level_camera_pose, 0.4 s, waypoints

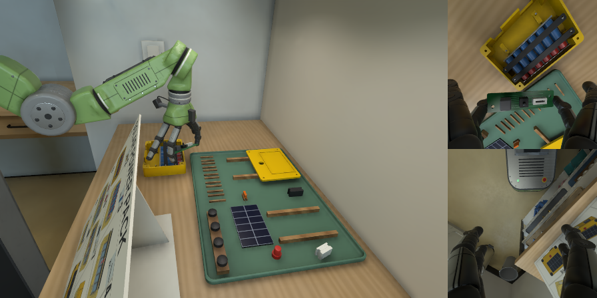R -382 275 81, 0 100 0, 63 0 78, 126, tips 18 -74 147, 18 74 147, -18 74 147, -18 -74 147. L -115 356 630, -5 100 4, 50 -1 87, 126, tips 19 98 131, 18 -104 128, -18 -52 147, -18 62 147. Base. Camera 1237, 2 49 87, 100 -5 0
R405569270500600500563500578126t500500500i500500500m500500500r500500500 L471589408495600504550499587126t500500500i500500500m500500500r500500500 B500500500

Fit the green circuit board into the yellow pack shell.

L450595415493600500495500600125m500508501r500490502
